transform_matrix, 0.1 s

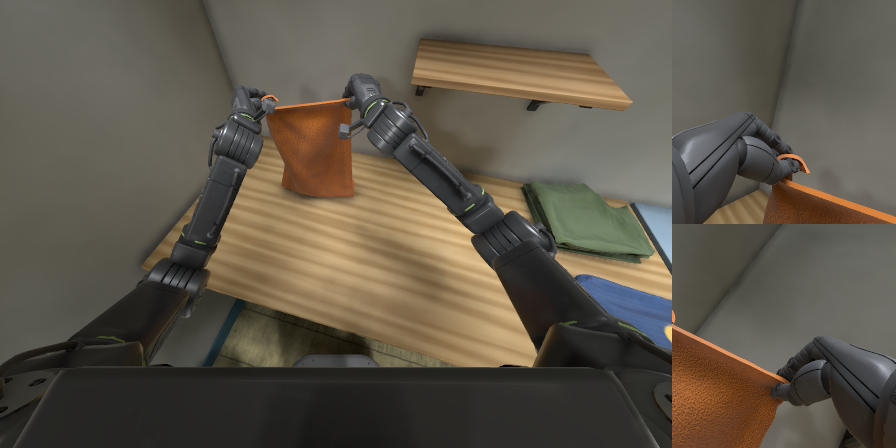R 682 -26 368, 71 32 -62, 64 6 77, 0, tips 13 33 105, 18 43 106, 4 40 106, -10 38 103, -23 40 91. L 683 170 367, 83 -41 -39, -55 -71 -44, 0, tips 16 -32 104, 19 -43 106, 2 -40 107, -11 -39 102, -23 -40 92. Base. Head 0 55. Camera 127 0 641, 57 0 -82, 0 -100 0
right matrix: -0.285 0.641 0.713 0.682 0.945 0.063 0.322 -0.026 0.161 0.765 -0.623 0.368; gripper: 0.000; thumb: 0.013 0.033 0.105; index: 0.018 0.043 0.106; middle: 0.004 0.040 0.106; ring: -0.010 0.038 0.103; little: -0.023 0.040 0.091
left matrix: 0.095 -0.554 0.827 0.683 -0.580 -0.706 -0.406 0.170 0.809 -0.441 -0.388 0.367; gripper: 0.000; thumb: 0.016 -0.032 0.104; index: 0.019 -0.043 0.106; middle: 0.002 -0.040 0.107; ring: -0.011 -0.039 0.102; little: -0.023 -0.040 0.092
base: 0.000 0.000 0.000
head: 0.001 0.962

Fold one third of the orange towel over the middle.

right matrix: -0.280 0.659 0.698 0.657 0.947 0.069 0.315 -0.027 0.159 0.749 -0.643 0.341; thumb: 0.016 0.065 0.088; index: 0.015 0.023 0.097; middle: 0.004 0.032 0.101
left matrix: 0.110 -0.562 0.820 0.657 -0.576 -0.708 -0.408 0.170 0.810 -0.427 -0.402 0.341; thumb: 0.017 -0.062 0.089; index: 0.016 -0.025 0.097; middle: 0.005 -0.031 0.101; ring: -0.011 -0.038 0.102
